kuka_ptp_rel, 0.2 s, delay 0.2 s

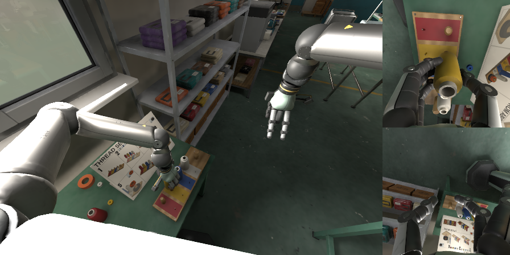R joints 120 32 -123 86 -74 25 -40, 607 -248 1221, 3 0 -100, -100 0 -3, 34, tips 0 -27 145, 23 103 129, 0 25 147, -23 102 130. L joints 76 38 -111 116 -68 -22 55, 381 166 942, 0 0 -100, 35 94 0, 41, tips 0 32 145, 23 -16 147, 0 -26 146, -23 -13 147. Torso joints 923. Base. Camera 134 13 1647, 65 11 -75, 16 -99 0

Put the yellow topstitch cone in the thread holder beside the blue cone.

R: GRIP(33.8)
L: PTP_REL {A1 -0.65, A2 -0.19, A3 -0.16, A4 -0.74, A5 0.58, A6 -0.42, A7 -0.64}
L: GRIP(26.1)
